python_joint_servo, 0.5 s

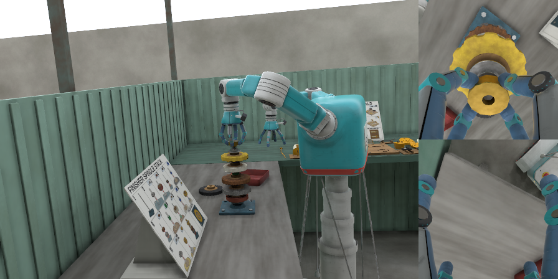R joints 70 85 -65 120 95 -84 -38, 394 -351 915, 1 0 -100, 1 100 0, 126, tips 0 -73 123, 73 0 123, 0 72 123, -72 0 123. L joints 129 97 -109 123 -63 88 143, 343 357 1055, 0 0 -100, -13 99 0, 32, tips 0 23 122, 23 0 122, 0 -23 122, -23 0 122. Torso joints 386. Base. Camera -199 1695 1324, 43 -89 -17, -90 -42 -7
right.servo_j([1.219, 1.486, -1.133, 2.099, 1.662, -1.462, -0.671])
right.gripper.move(0.126)
right.move_thumb(0.000, -0.073, 0.123)
right.move_index(0.073, 0.000, 0.123)
right.move_middle(0.000, 0.072, 0.123)
right.move_ring(-0.072, 0.000, 0.123)
left.servo_j([2.259, 1.687, -1.905, 2.155, -1.093, 1.542, 2.502])
left.gripper.move(0.032)
left.move_thumb(0.000, 0.023, 0.122)
left.move_index(0.023, 0.000, 0.122)
left.move_middle(0.000, -0.023, 0.122)
left.move_ring(-0.023, 0.000, 0.122)
torso.move(0.386)
base.move(0.000, 0.000, 0.000)

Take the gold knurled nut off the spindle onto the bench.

right.servo_j([1.218, 1.486, -1.134, 2.098, 1.661, -1.461, -0.671])
right.move_index(0.072, 0.000, 0.123)
left.servo_j([2.274, 1.684, -1.918, 2.151, -1.089, 1.546, 2.892])
left.gripper.move(0.018)
left.move_thumb(0.000, -0.003, 0.107)
left.move_index(-0.012, 0.000, 0.098)
left.move_middle(0.000, 0.012, 0.098)
left.move_ring(0.012, 0.000, 0.098)
base.move(0.000, 0.000, 0.001)
